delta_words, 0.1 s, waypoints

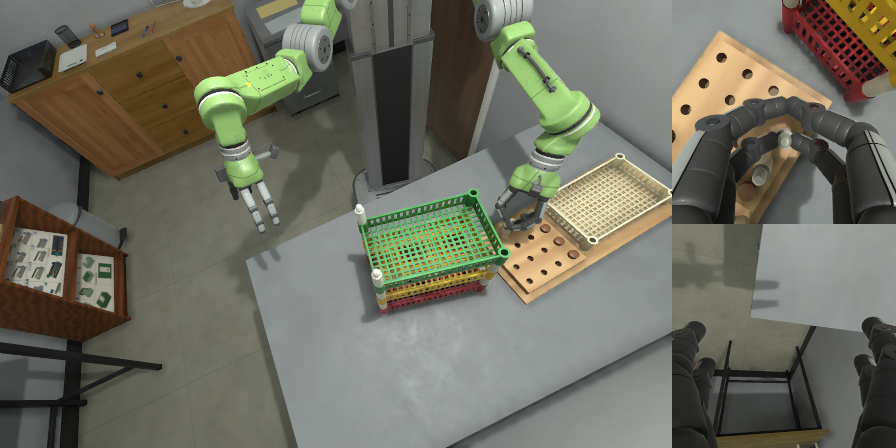R -306 575 396, -12 96 -27, 63 -13 -77, 126, tips 18 -74 147, 18 74 147, -18 74 147, -18 -74 147. L 300 708 365, -26 87 -43, -85 0 52, 0, tips 18 7 144, 18 -3 142, -18 -10 146, -18 12 145. Base. Camera 807, -16 86 49, 98 18 0

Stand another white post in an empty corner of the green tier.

R right 0i500500500m500500500 L up 50 open 7t500506502i500493503m500503499r500498500 B500500500
